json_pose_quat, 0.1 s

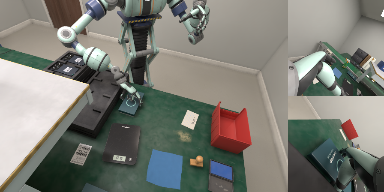R 504 -288 21, 31 -25 -92, 69 72 4, 96, tips 15 6 112, 24 127 112, 3 121 122, -10 40 66. L 486 62 459, 17 -88 -44, -98 -19 0, 96, tips 15 12 123, 21 -106 124, 4 -106 125, -13 -107 122. Camera 1102 -531 789, -58 34 -74, 44 89 6
{"right": {"position": [0.504, -0.288, 0.021], "rotation": [0.195, 0.367, 0.908, -0.059], "gripper": 0.096, "thumb": [0.015, 0.006, 0.112], "index": [0.024, 0.127, 0.112], "middle": [0.003, 0.121, 0.122], "ring": [-0.010, 0.040, 0.066]}, "left": {"position": [0.486, 0.062, 0.459], "rotation": [0.338, 0.653, -0.541, 0.409], "gripper": 0.096, "thumb": [0.015, 0.012, 0.123], "index": [0.021, -0.106, 0.124], "middle": [0.004, -0.106, 0.125], "ring": [-0.013, -0.107, 0.122]}}

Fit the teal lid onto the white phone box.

{"right": {"position": [0.512, -0.284, 0.019], "rotation": [0.194, 0.367, 0.908, -0.060], "gripper": 0.087, "thumb": [0.015, 0.012, 0.111], "index": [0.024, 0.123, 0.115], "middle": [0.003, 0.109, 0.125]}, "left": {"position": [0.487, 0.062, 0.459]}}
